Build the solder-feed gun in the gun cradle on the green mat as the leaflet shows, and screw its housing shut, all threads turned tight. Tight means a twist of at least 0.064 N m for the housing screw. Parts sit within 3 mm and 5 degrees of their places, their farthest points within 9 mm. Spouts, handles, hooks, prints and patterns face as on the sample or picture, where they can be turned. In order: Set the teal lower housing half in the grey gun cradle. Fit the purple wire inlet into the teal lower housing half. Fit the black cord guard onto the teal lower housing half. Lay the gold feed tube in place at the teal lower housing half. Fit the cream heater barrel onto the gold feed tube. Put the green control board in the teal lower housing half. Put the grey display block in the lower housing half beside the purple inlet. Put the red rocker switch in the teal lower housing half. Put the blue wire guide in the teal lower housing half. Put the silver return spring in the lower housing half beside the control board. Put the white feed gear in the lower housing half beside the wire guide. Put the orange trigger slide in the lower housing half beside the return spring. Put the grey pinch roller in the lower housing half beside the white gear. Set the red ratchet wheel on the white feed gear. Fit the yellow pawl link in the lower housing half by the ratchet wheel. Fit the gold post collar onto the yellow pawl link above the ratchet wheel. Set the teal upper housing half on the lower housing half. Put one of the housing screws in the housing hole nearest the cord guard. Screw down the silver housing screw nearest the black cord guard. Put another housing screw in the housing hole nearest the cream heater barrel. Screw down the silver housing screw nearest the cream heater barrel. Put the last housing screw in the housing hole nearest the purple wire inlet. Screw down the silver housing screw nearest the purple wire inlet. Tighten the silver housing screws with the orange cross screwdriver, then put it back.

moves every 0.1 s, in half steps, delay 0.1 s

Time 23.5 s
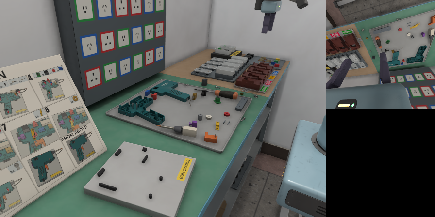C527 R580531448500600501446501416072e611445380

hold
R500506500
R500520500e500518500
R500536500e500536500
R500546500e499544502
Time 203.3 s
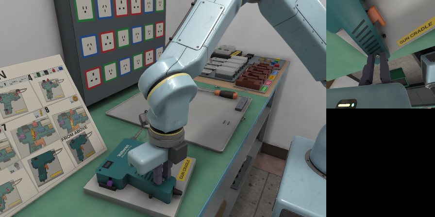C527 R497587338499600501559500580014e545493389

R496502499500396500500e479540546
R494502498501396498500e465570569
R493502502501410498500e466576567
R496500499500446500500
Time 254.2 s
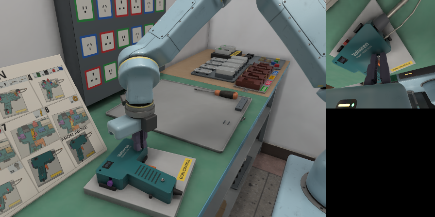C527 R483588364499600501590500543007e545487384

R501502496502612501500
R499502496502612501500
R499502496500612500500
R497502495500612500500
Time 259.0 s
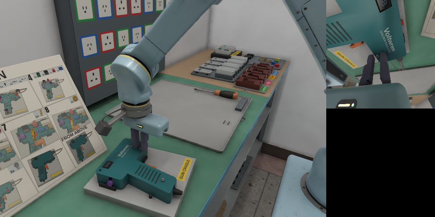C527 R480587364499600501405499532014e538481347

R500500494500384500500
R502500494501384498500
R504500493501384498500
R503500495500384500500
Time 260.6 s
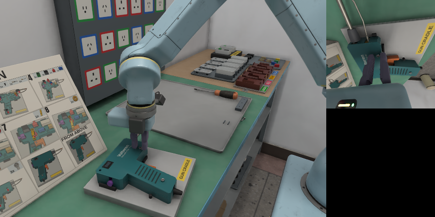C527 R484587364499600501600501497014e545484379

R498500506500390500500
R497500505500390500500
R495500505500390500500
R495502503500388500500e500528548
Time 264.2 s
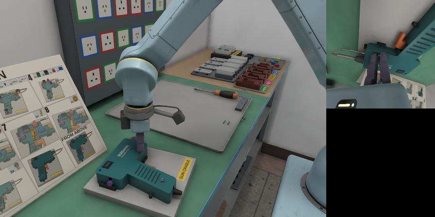C527 R482588363499600500484500401007e542481363

R496500501500616500500
R496500501500616500500
R497500503500614500500
R497500503500618500500
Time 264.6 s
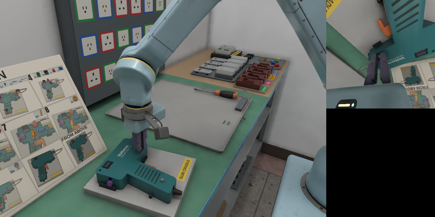C527 R481588363499600501415500448007e540480355

R499500504500618500500
R499500504500616500500e493502471
R501500504500618500500
R501500504500618500500
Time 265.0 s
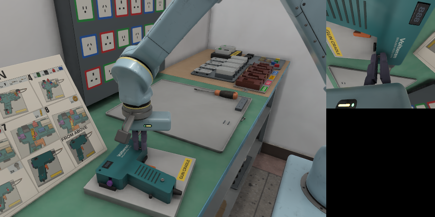C527 R481588364500600501403499523007e538481348

R501500502500614500500
R501500502499616502500
R504500501499616502500
R504500501500616500500
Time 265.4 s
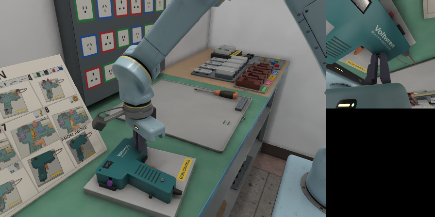C527 R482588364500600500465500593007e536482339

R504500501500616500500
R502500501500598500500
R502500501500572500500
R502500501500544500500
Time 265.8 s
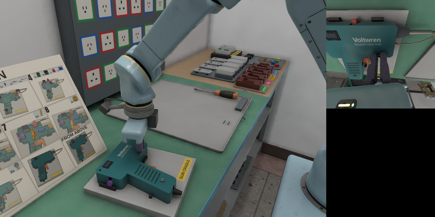C527 R482588364500600500524500597007e534485331

hold
hold
hold
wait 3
R502500501
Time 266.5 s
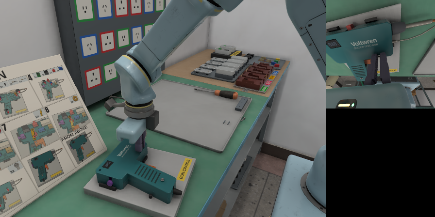C527 R483588364500600500532500595007e534485330

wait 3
R500500500500500500510
R500500500500500500508
hold
R500500500
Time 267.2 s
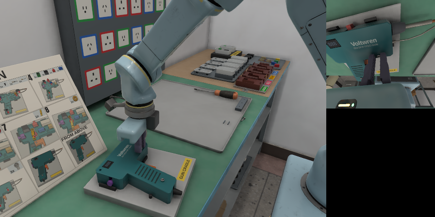C527 R483588364500600500532500595015e534485330

R499498502500476500500
R497496505500430500500
R495496505500396500500
R494496500500386500500
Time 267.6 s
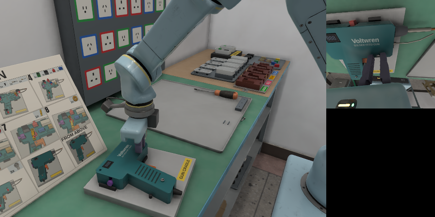C527 R482588365500600500499500600015e536483335

R494498498500386500500
R495500497500388500500
R495500497500386500500
R497500495500388500500
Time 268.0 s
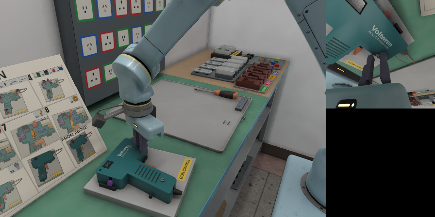C527 R481587365499600501418499557015e537481344

R498500493500386500500
R500500492501388498500
R500500494501386498500
R502500494500386500500
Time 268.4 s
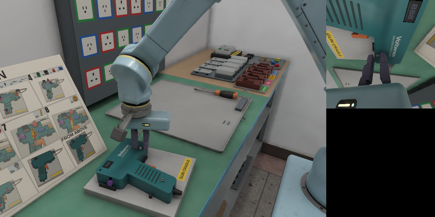C527 R481587363500600501401500486015e539481351

R503500495500388500500
R505500495500388500500
R505500497500386500500e510500542
R505500497500386500500
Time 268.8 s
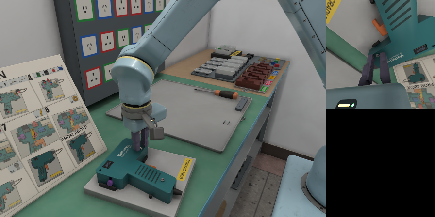C527 R481587362499600501445500416015e541480359

R507500498500388500500
R506500500500388500500
R506500502500386500500
R506502502500386500500
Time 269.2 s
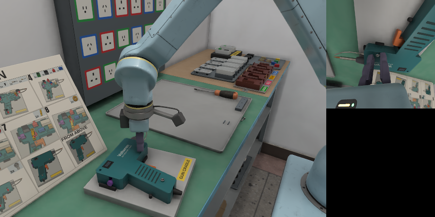C527 R482587362499600501526501404015e543481367

R507500504500386500500
R505500505500388500500
R502500507500388500500
R500502506500386500500
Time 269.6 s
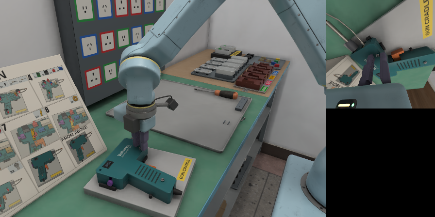C527 R484587363499600501594501466015e544483376

R500502506500412500500
R499502502500458500500
hold
R500500500
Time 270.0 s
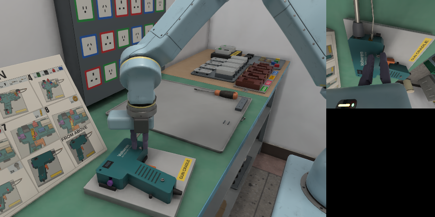C527 R484588364499600501600501506015e545484379

hold
R500500500
R496502499
R496502501500500500485
R498502501
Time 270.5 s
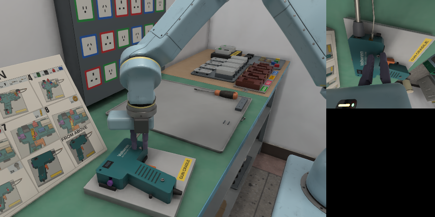C527 R483588364499600501600501505015e544485379

hold
hold
hold
hold
